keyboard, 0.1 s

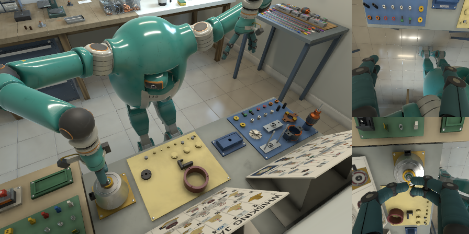R -214 573 303, -1 100 0, -47 0 88, 3, tips 0 -12 129, 12 9 131, -12 8 131. L 273 435 803, 0 100 0, -89 0 -46, 126, tips 0 75 145, 12 -74 147, -12 -74 147. Base. Camera 709, 1 72 69, 100 -1 0

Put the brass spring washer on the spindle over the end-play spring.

R> f2 s1 x3
